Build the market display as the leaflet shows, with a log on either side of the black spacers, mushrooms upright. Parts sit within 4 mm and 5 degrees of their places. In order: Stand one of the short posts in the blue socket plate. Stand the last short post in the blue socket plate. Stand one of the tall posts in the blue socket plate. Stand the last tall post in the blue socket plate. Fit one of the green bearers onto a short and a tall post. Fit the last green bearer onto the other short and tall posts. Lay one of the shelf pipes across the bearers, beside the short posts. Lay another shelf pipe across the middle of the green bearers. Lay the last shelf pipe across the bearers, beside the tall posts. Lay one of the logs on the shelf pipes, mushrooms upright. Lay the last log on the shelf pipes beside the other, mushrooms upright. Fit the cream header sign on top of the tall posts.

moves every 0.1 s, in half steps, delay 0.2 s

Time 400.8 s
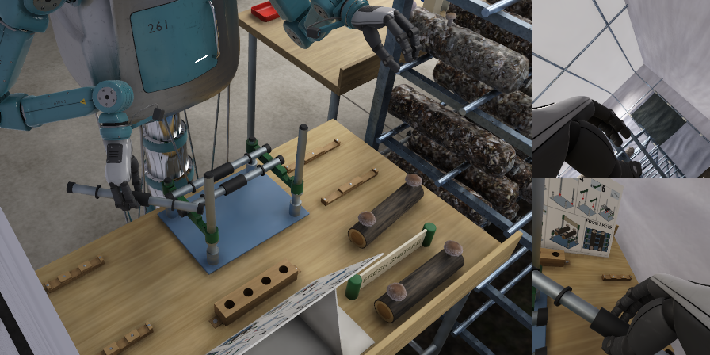C545 R438723459518598506493507401026t515526624i524566626m507566626e360687482 L570646477551557436465582545033t515477624i524429626m507430625e532685576

R575498525508462497500e550518472
R580502520508462499500e558518473
R590502516508462499500e569516473
R598502515508462499500e581516473
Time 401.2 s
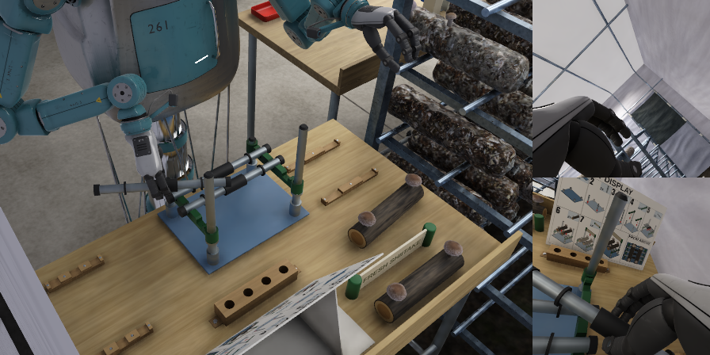C545 R453723467516597516521513403026t515526624i524567625m507566626e371691477 L570646477551557436465582545033t515477624i524429626m507430625e532685576

R605502512506464499500t501510497i500496499e589514474
R611504509504466499500e598508477
R612504507502470500500m499494498e600502482
R608506505500476500500t501512497i499495498m499493497e597496487
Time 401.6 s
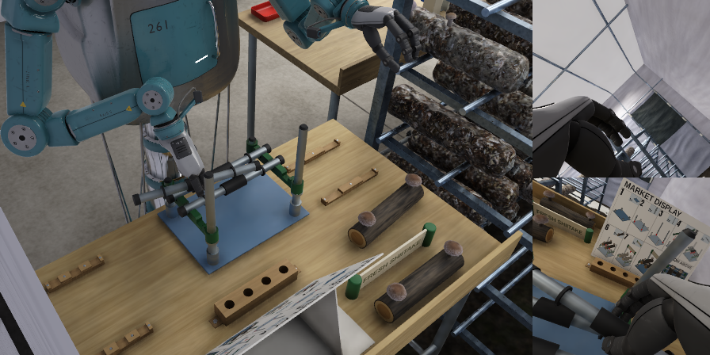C545 R474724470510596524547517413026t515526624i524567625m507567626e390693472 L570646477551557436465582545033t515477624i524429626m507430625e532685576

R585514503500482500500t501514496i499494498
R551526500500490500500t501515496m500492497
R520526499t501517495i499493498m500491497
R504512499500500498500t501518495i499492498
